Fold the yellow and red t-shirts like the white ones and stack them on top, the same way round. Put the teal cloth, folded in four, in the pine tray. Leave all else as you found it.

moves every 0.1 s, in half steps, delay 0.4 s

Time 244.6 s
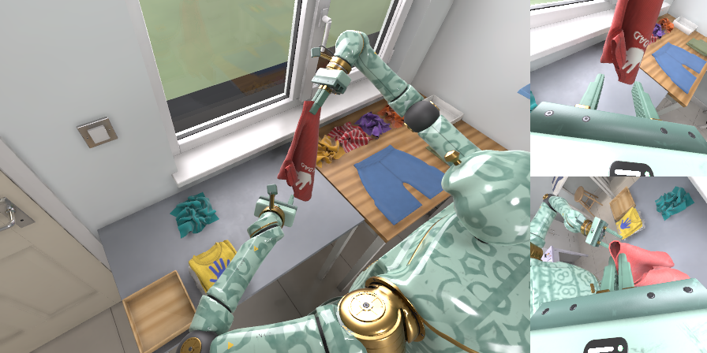C552 R539638416450565442462544581003e620634410 L522686375528547584595500469046e476657263

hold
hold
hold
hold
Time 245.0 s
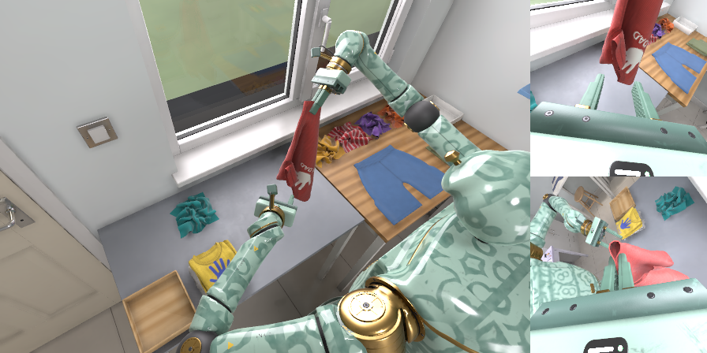C552 R539638416450565442462544581003e620634410 L522686375528547584595500469046e476657263

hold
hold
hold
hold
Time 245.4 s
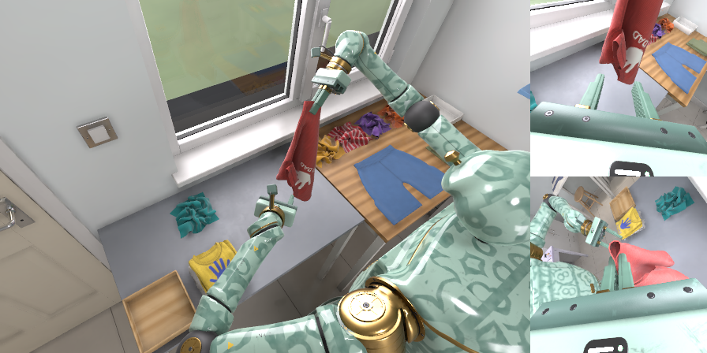C552 R539638416450565442462544581003e620634410 L522686375528547584595500469046e476657263

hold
L502502504504502498500
L502508510508504497503
L504512514513504495500
L504514520517504494503
L504516522519504491500
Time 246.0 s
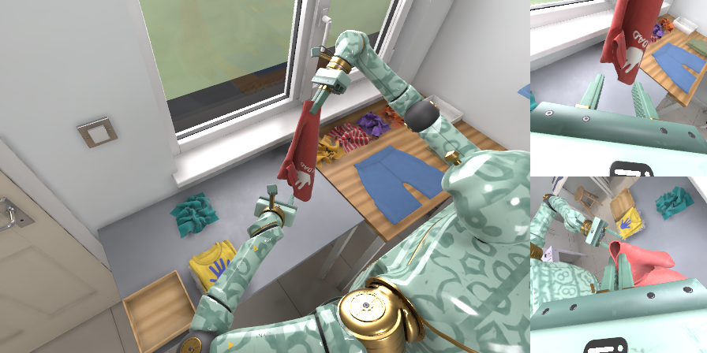C552 R539638416450565442462544581003e620634410 L522686375528547584595500469046e476657263

L504516522522504490500
L504516522521504492500
L504516520518504492503
L502512515514504494500
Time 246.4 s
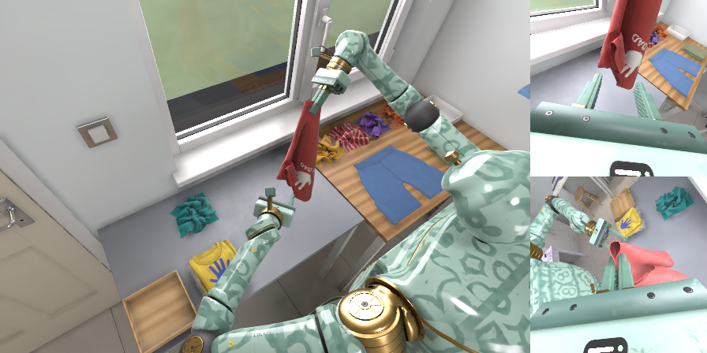C552 R539638416450565442462544581003e620634410 L522689378531539587594500466052e477661263

L502508513513504495500
hold
L501502501
hold
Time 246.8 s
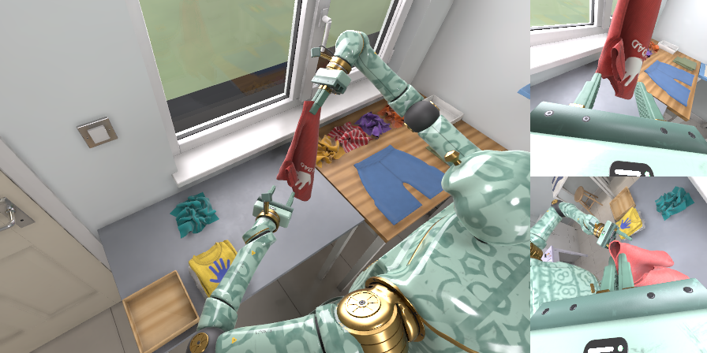C552 R539638416450565442462544581003e620634411 L523692383536524590593500463055e480667266

hold
hold
hold
hold
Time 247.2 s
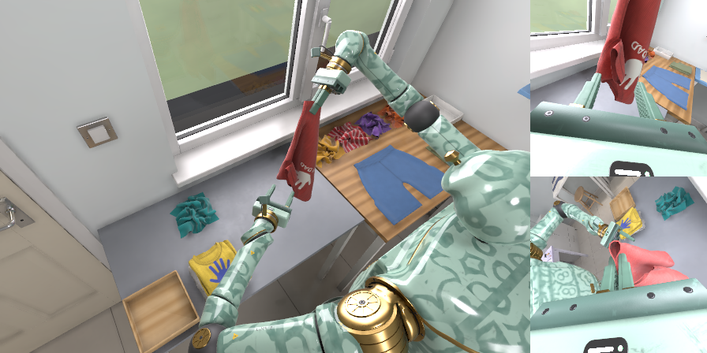C552 R539638416450565442462544581003e620634410 L523694385538518591592500461055e480669267

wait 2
L499500501500500497500
L499502504498502493500
L500504508497502489500
L502506510494502486497
L505508515494504483500
L507508520494504483500
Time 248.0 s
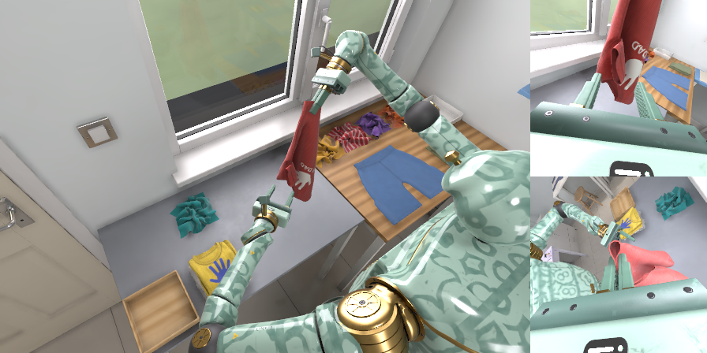C552 R539638415450565442462544581003e620634410 L523694385538518591592498461055e480669267

L513508525492504482500
L515508528491504481500
L516508530493504480500
L516508533494504483496
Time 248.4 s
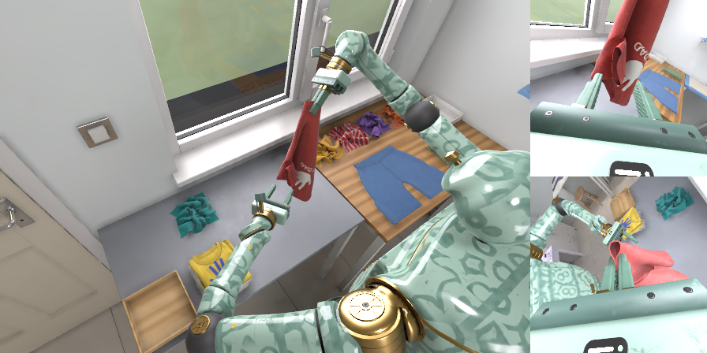C552 R539638415450565442462544581003e620634410 L524695388543516589590487459052e478665272

L520508537495502490500
L523506543498502496500
L525508541
L525504538500500500497
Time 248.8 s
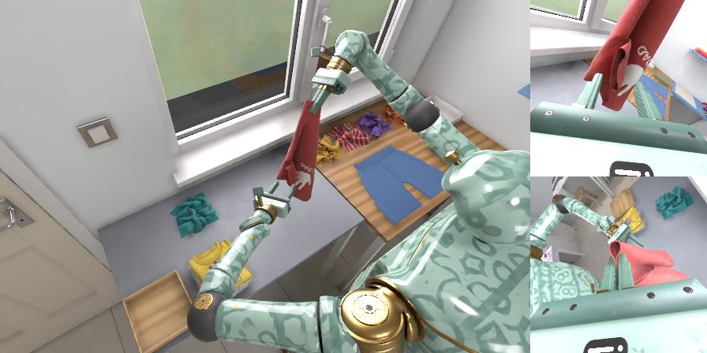C552 R539638416450565442462544581003e620634410 L526697394547514587586473458052e478663281

L521504533
L517504526
L509502514
hold
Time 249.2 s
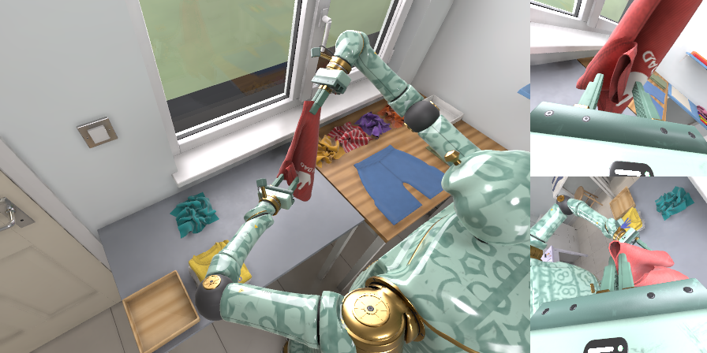C552 R539638416450565442462544581003e620634410 L531699403549514586585469457045e480664291

L501498499
L501498499500500500490
L500498500500500500490
L500498500500500500490
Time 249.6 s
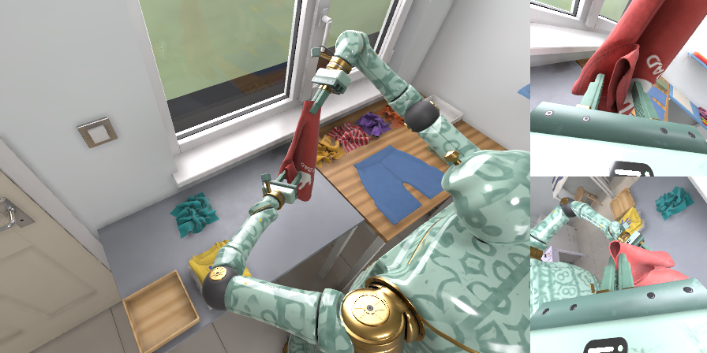C552 R539638416450565442462544581003e620634410 L534700408549514586585469457045e483666296

L501498499500500500495
hold
hold
L500500500500500500490
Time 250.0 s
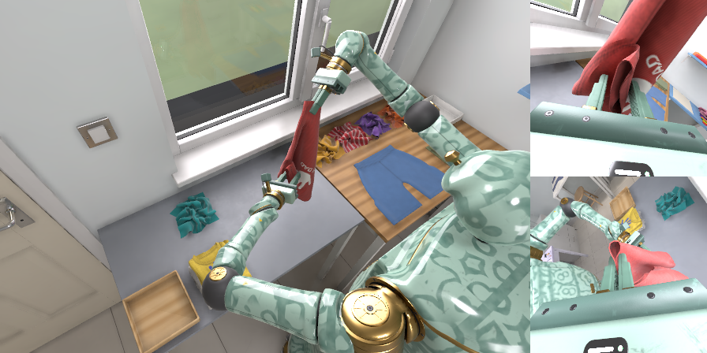C552 R539638416450565442462544581003e620634410 L534699408549514586585469457035e483666296

L500500500500500500485
hold
hold
L501498499500500500493
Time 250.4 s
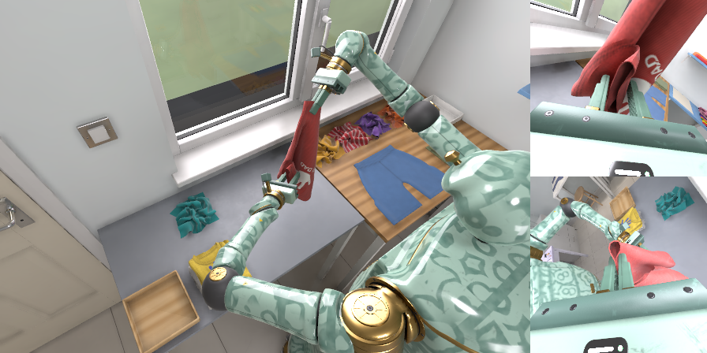C552 R539638416450565442462544581003e620634410 L534699408549514586585469457026e483666296

L501498499500500500493
L500500497500500500495
hold
hold
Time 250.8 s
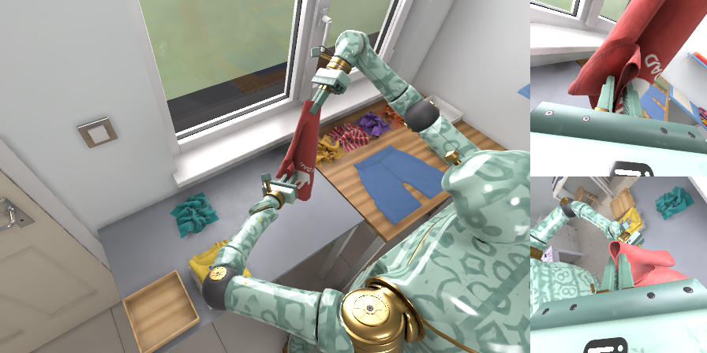C552 R539638416450565442462544581003e620634410 L534699408549514586585469457006e483666297

L500498500
hold
hold
hold
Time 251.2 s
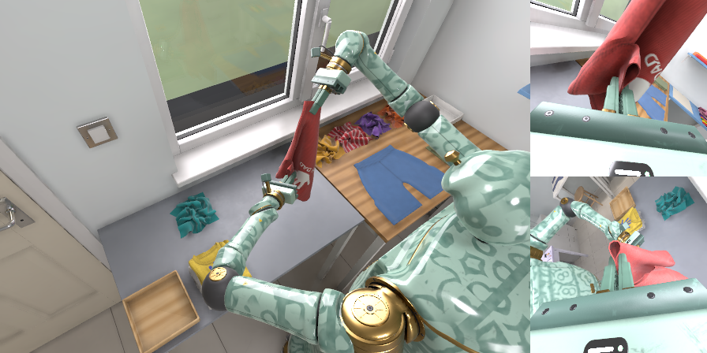C552 R539638416450565442462544581003e620634410 L534700408549514586585469457003e483666296

hold
R503498500 L500496497499502504500
R504498501500500503500 L496494496499504507500
R506498503502498504500 L493490493498506509500
R507500504 L491490495496508510500
R507500504503498503500 L490488493494510513500
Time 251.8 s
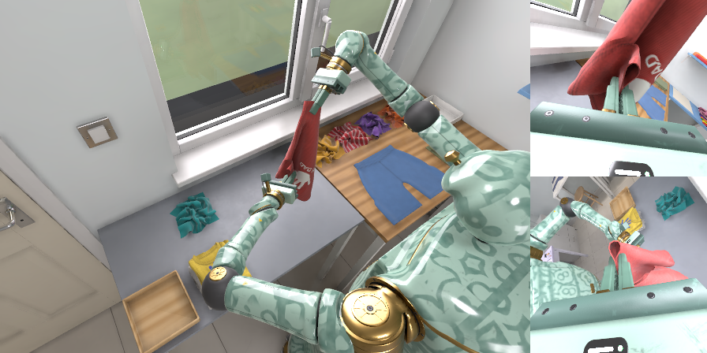C552 R539638416450565442462544581003e620634410 L534699408549514586585469457003e483666296

R507500504 L488486492492510515500
R509500505502500504500 L487484491492512515500
R510500507503500506500 L487484491492512515500
R510500507503498506500 L487484491492514517500
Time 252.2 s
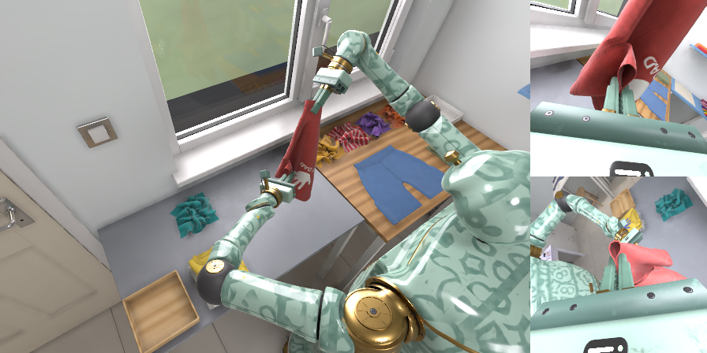C552 R540638416450564442460542581003e621634411 L532698407552519583585474454003e481659298

R512500505503498506500 L485482489491514519500
R512500505504498504500 L485480489491514519500
R512502508504498504500 L485478489490516520500
R513502509503498506500 L483478490491518522500
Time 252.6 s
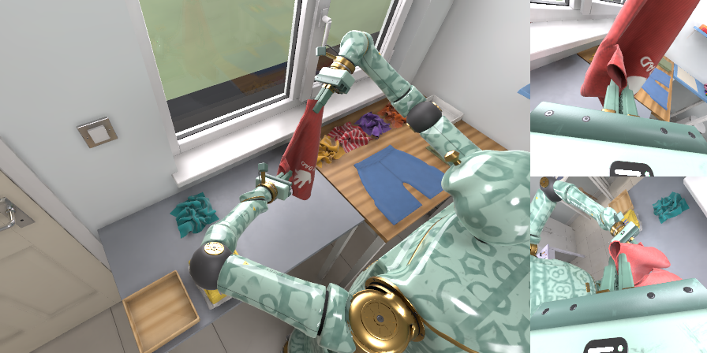C552 R542639418448564443458539582003e623635412 L529695405556530578583480448003e479645301

R515502508505498507500 L483476490490518523500e525426520
R515502508505498507500 L485476489490518523500e523438513
R515502508505498507500 L485476489490518523500e528442517
R513504509505498507500 L485476489488518525500e531444517
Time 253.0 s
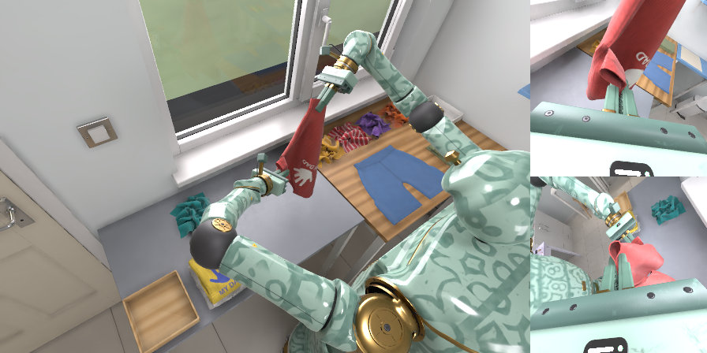C552 R544639420447563444456535582003e625636413 L526691403559542569579487440003e481628306

R513502509506498505500 L485472492488518525500e530448514
R515502508505498507500 L487472491488518525500e530454514
R515502508505498507500 L487470491488518525500e529460513
R516504509505498507500 L487468494487512523500e526462507
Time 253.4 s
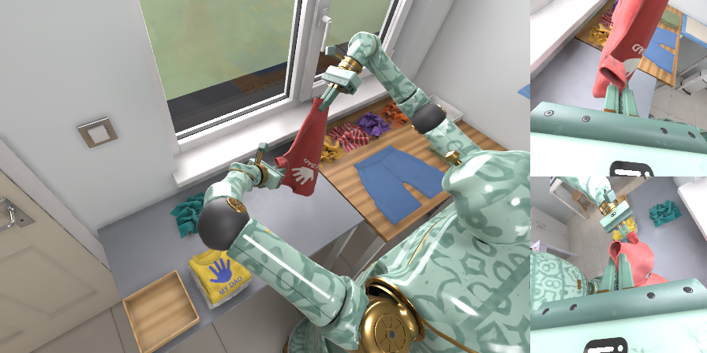C552 R547640422444562445453530583003e629639414 L522686400559557558573495431003e486614309

R516506509503498508500 L486468498487506523500e524464503
R516504509502498510500 L487468496487502523500e524466503
R516504509502498510500 L487466496487502523500e527466503
R517506508503498508500 L487464496490502523500e529468507
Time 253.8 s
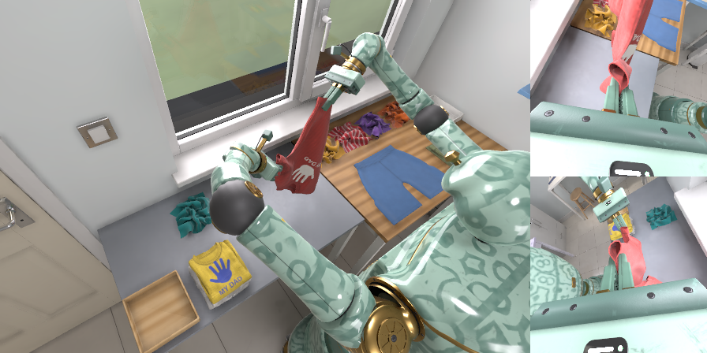C552 R549641424442562447450525583003e632640415 L519680399554571545564501423003e492604311

R517508508505498510500 L487464496490502523500e529470504
R516508509505498510500 L487464496488502522500e530472506
R516506509503498508500 L487462496487502523500e532474510
R515506508503498508500 L489464498487502523500e532476510
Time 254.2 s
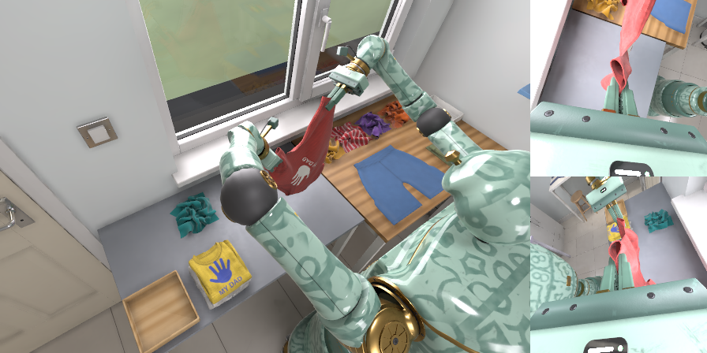C552 R553642426439558447448521583003e636643415 L516673398542583537562504422003e497597312

R516508506502498510500 L491464498488502522500e532478510
R513508506502498510500 L493466496488502522500e533480511
R513508506502498507500 L493466496488502522500e533482511
R510506507502498507500 L494468497490502520500e529486510
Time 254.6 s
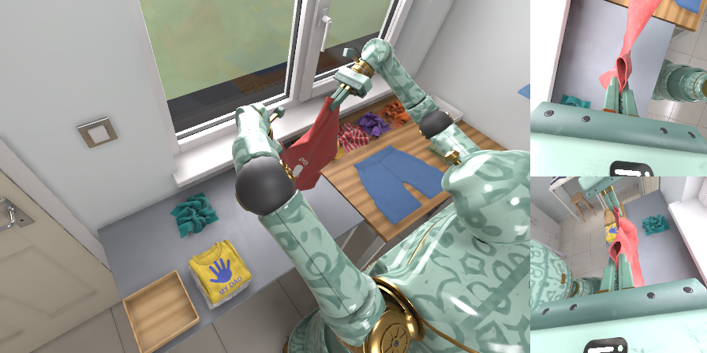C552 R556644428436556447445515582003e639646416 L513666397528592529560507420003e503591313

R509504505502500507500 L494468497491502519500e523490507
R509506505502500507500 L494470497492500517500e522490506
R507504504502500507500 L496470499494500519500e523490507
R509504502502500507500 L499472499494500519500e523492507
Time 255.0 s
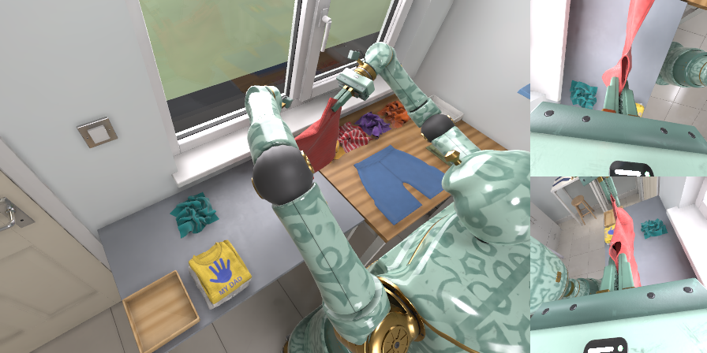C552 R558645430433552447443510582003e643649416 L512659397514597520558509419003e510587316

R509504502500502506500 L499472499494500516500e523492507
R507504504500502506500 L497472500494500516500e522494509
R504504504500500506500 L497472500494500516500e522494509
R506504503500500506500 L499476499495500514500e520496508
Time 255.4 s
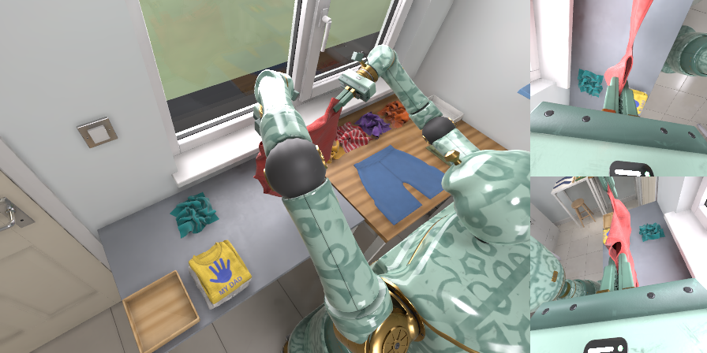C552 R560647431431549448443507582003e645652416 L511653397501599515556512418003e514584317

R506502503500500506500 L499476499495500514500e519496506
R504504501500500506500 L499480499494500513500e517500508
R504502501502500504500 L500480500495500512500e515500508
R504502501502500504500 L500482500496500510500e513500506
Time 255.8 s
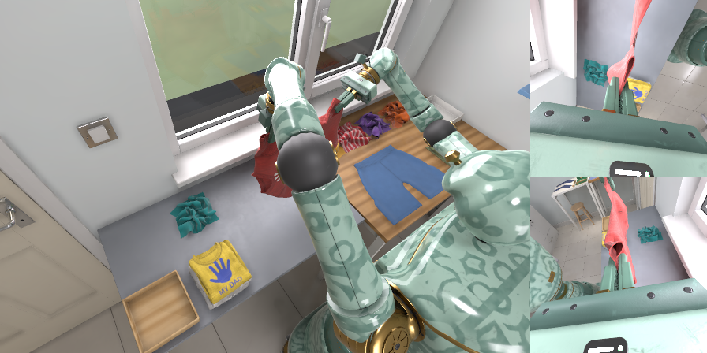C552 R561648432428547448443504582003e647654415 L510647397490599510555514418003e519583319

R501502501 L500482500498500511500e513498506
R501502501500502503500 L500484500496500510500e510502507
R503502500500502503500 L501486499498500509500e507502507
R503502500500500503500 L500488500497500506500e504502504
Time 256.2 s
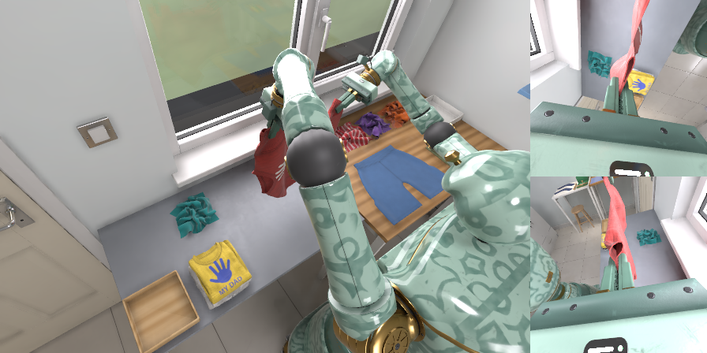C552 R562649433427544448443502582003e648656415 L510643397481598506554516417003e522583321

R503500500500500503500 L500490500497500506500e504502504
hold
R500500500
hold
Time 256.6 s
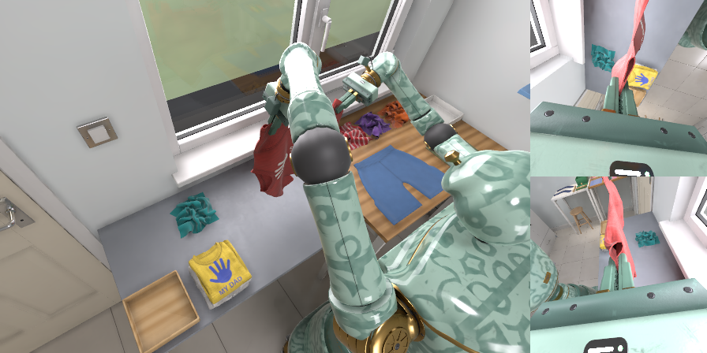C552 R562649433425543449444501583003e649658415 L510640397475597504553517417003e524583322

L500498497
hold
hold
hold
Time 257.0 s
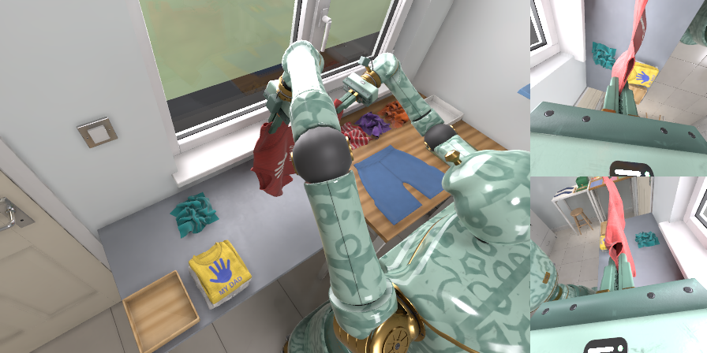C552 R562649433425542449444500583003e649658414 L510639397473596503553517417003e525583323

hold
hold
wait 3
B502499500
B505499500
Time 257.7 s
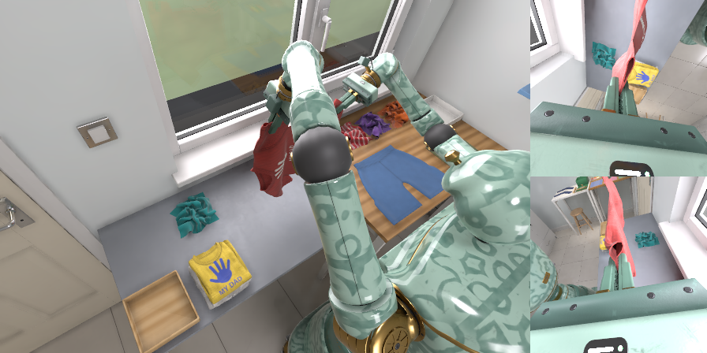C552 R562649433425542449444500583003e649658414 L510639397473596503553517417003e525583323

B509499500
B512498500
B516497500
B519497500
B521497500
B522496500
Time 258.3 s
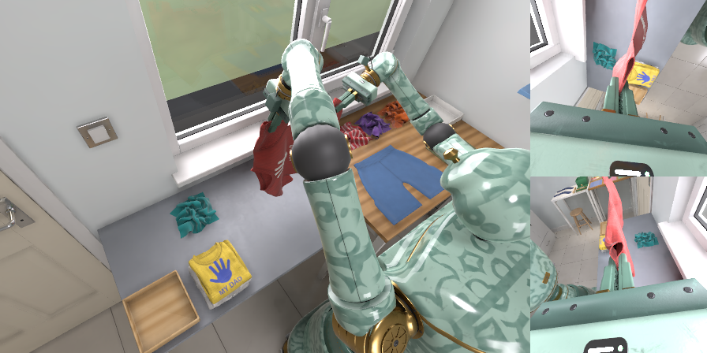C552 R562649435425542449444500583003e648658416 L509639399473596503553517417003e524583324

B524496500
B524496500
B524496499
B523496499
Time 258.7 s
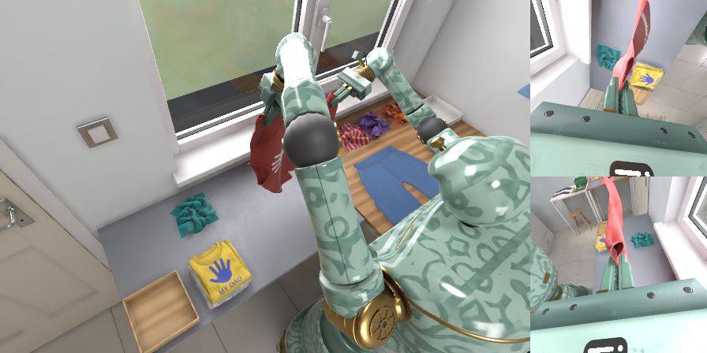C552 R559649442425542449444500583003e645658423 L506639406473596503553517417003e521583331

B522496500
B519497500
B516498500
B512498500
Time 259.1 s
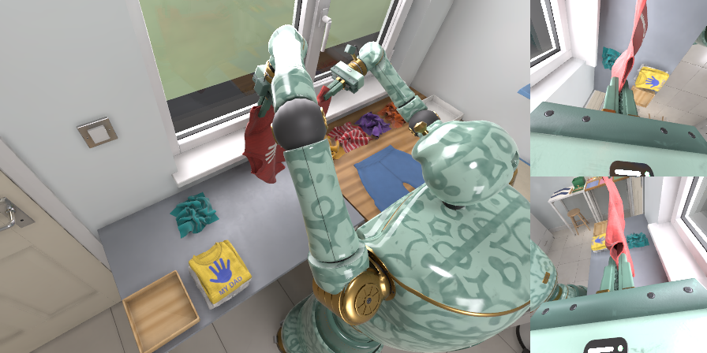C552 R554650451425542449444500583003e641658432 L502639415473596503553517417003e517583341

B508498500
B505499500
R503498497
hold
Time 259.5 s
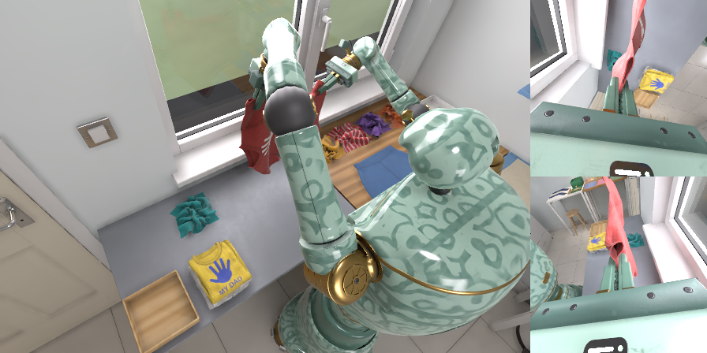C552 R551650459425542449444501583003e638658440 L499639423473596503553517417003e514583348

hold
hold
hold
hold
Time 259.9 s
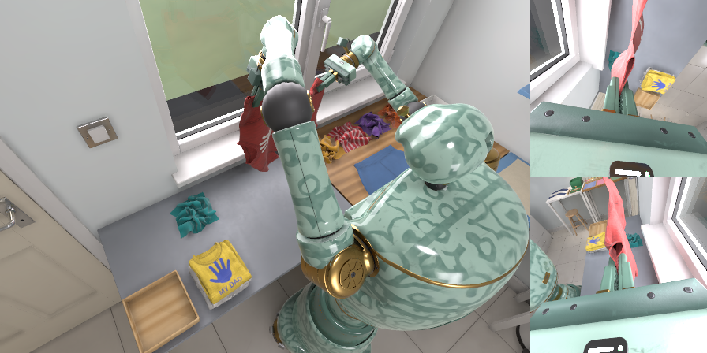C552 R550649461425542449444500583003e637658442 L498639425473596503553517417003e513583351

hold
hold
hold
hold
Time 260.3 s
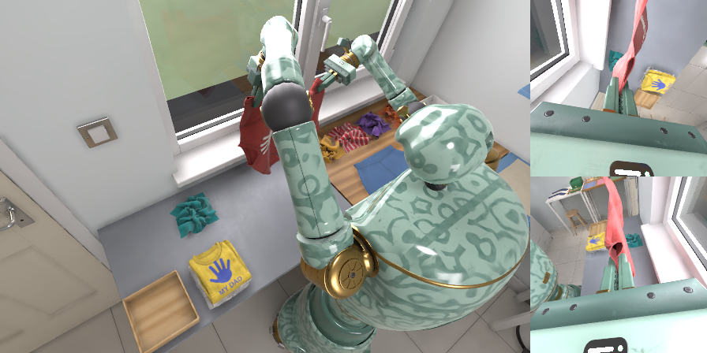C552 R550649461425542449444500583003e637658442 L498639425473596503553517417003e513583350

hold
R495502506506500503500 L495500506501500501500
R491504513512500505500 L489500515503500503500e493514510
R485508519513500506500 L484502523506498503500e488522516
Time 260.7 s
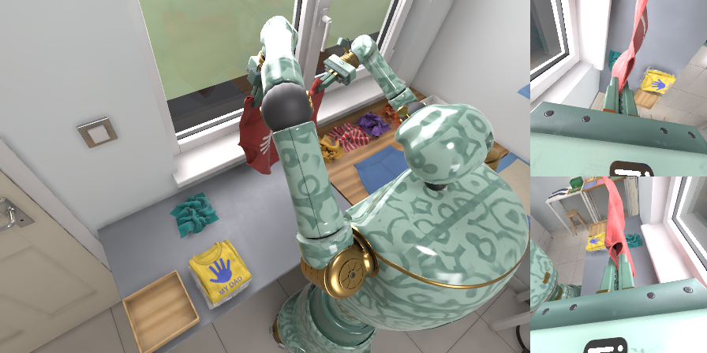C552 R550649461425542449444500583003e637658442 L498639425473596503553517417003e513583350

R483512522516502506500 L481504526506498503500e484526515
R481518524519502509500 L481506526507498504500e485526516
R483518525523502510500 L481508526507498504500e487526515
R486524525522502509500 L483510525509498505500e485524513
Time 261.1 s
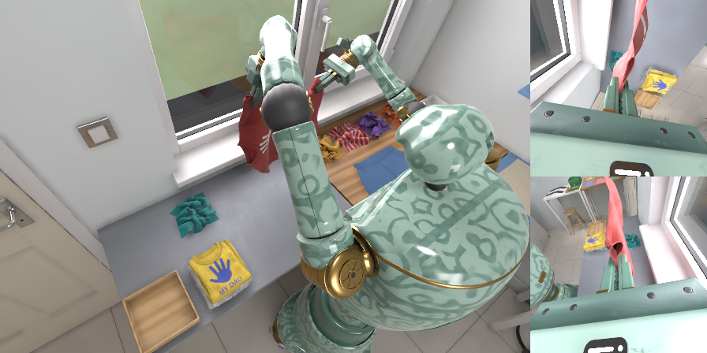C552 R549650462424542451444496583003e636658442 L497639426472596504552518417003e512584352

R486528525517502508500 L484512523509500505500e484522512
R484538523514502505500 L485520522507500504500e482526511
R484544521510502504500 L487526520506500505500e482528511
R489548515507502501500 L492534512506500505500e478522504
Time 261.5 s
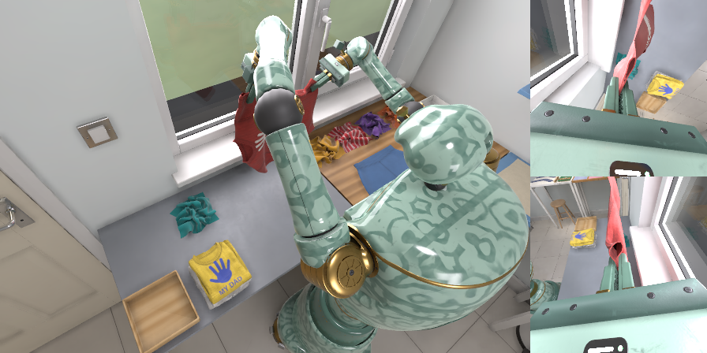C552 R545653467421544457445482582003e634658442 L493641432470595507554523419003e509590355

R497550506506502500500 L499538501
R509550487504502498500 L510542483
R521548471504502498500 L520548466
R526546462503500497500 L526548459
